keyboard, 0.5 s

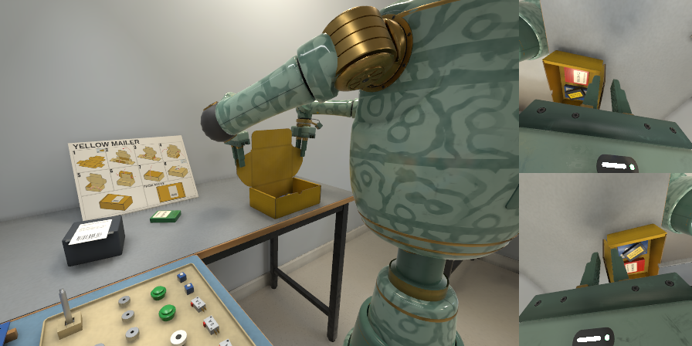R 182 192 1075, -10 99 -9, 60 -1 -80, 20. L -76 191 885, 12 99 8, -59 0 81, 21. Base. Camera 374, 0 25 97, 100 1 0

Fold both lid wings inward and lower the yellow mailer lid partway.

R> r1 s1 x7 L> x7
